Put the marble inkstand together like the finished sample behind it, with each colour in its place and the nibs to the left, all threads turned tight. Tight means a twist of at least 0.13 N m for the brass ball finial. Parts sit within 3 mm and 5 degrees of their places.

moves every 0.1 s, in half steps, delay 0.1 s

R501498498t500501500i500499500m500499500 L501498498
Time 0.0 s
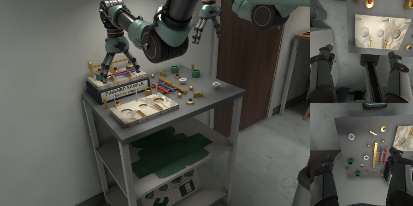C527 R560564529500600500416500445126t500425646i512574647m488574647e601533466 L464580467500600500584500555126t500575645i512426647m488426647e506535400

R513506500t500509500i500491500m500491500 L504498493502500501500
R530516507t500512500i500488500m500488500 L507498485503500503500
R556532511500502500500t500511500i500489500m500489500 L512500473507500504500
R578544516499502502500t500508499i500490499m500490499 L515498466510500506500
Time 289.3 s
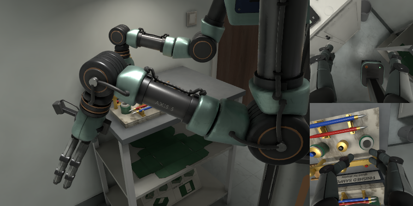C527 R465603483499600501410499457034t500474645i512525646m488525646e543557462 L451590359459591510523500597126t500575645i512426647m488426647e549560334

R470494574500512500500t500504500m500496500
R460520566500512500500i500498499
R458544553500512500500t500506498i500495498m500495498
R459562539500508500500t500501500i500498500m500499500
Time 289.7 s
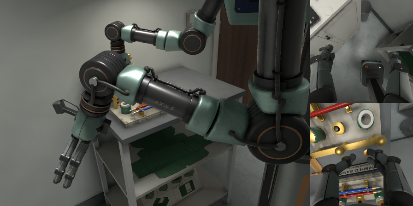C527 R458604497500600500406500465024t500479645i512520646m488521646e536552474 L451590359459591510523500597126t500575645i512426647m488426647e549560334

R463568529500506500500t500504499i500496499m500496499
R469566521t500507498i500494499m500494499
R478552513t500500501i500500501m500500501
R491534505t500497501i500503501m500502501
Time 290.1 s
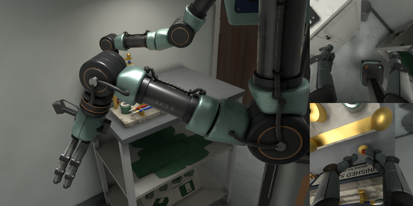C527 R451618503500600500405500469013t500485643i512515645m488516645e526545477 L451590359459591510523500597126t500575645i512426647m488426647e549560334

R497514500
Rt500497501
R503496500500502500500
hold
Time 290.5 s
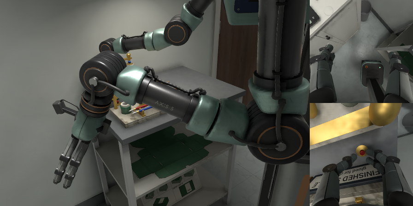C527 R450621504500600500405500468021t500481645i512519646m488518646e523543477 L451590359459591510523500597126t500575645i512426647m488426647e549560334

hold
R501512498
R501522498t500504500i500496500m500496500
R501526498t500503499i500498499m500498499
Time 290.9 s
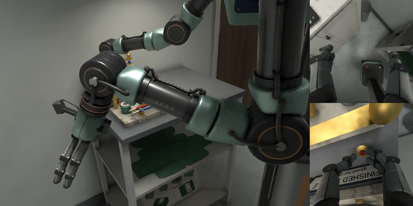C527 R450623504500600500405500469022t500480645i512519646m488518646e522543477 L451590359459591510523500597126t500575645i512426647m488426647e549560334

R501520498t500506498i500496499m500496499
R501510498t500501500i500499500m500499500
Rt500504499i500497500m500497500
R503498500t500500501i500499501m500499501
